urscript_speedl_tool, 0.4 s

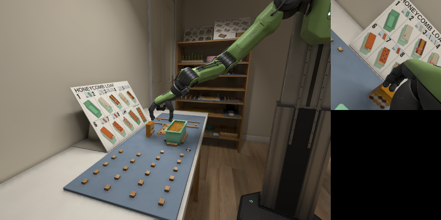R -19 217 697, -6 99 15, -98 -9 20, 66, tips 15 6 124, 23 88 126, 7 87 126, -10 40 66. Base. Camera 330, 0 25 97, 100 1 0

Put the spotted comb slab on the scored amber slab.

speedl(in_tool([0.003, -0.002, -0.001, 0.00, 0.00, 0.00]), a=5)
rq_move(79)
set_thumb([0.000, 0.000, 0.000])
set_index([0.000, 0.000, 0.000])
set_middle([0.000, 0.000, 0.000])
set_ring([0.000, 0.000, 0.000])
set_base([-0.143, 0.008, -0.293])
